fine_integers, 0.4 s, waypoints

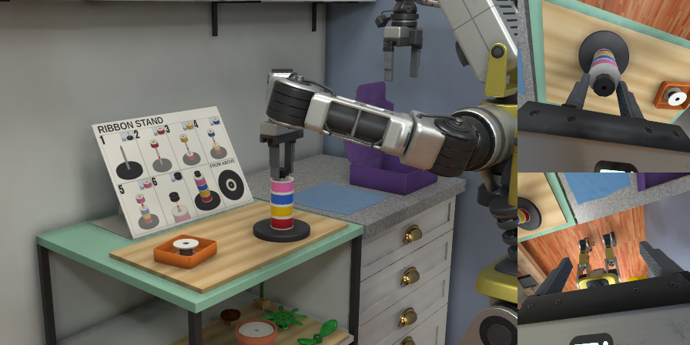R 378 -141 1245, 0 0 -100, 0 -100 0, 110. L 477 205 1039, 0 0 -100, -9 100 0, 44. Base. Camera -513 1303 1412, 68 -69 -25, -72 -70 0
37805,-14140,124506,-31409,-5,-4,11000,47697,20541,103854,1469,-31359,8,4439,0,0,0

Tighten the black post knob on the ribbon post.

37813,-14120,124467,-31405,4,-4,11000,47718,20530,103896,14704,-27747,20,4438,12,-11,-4
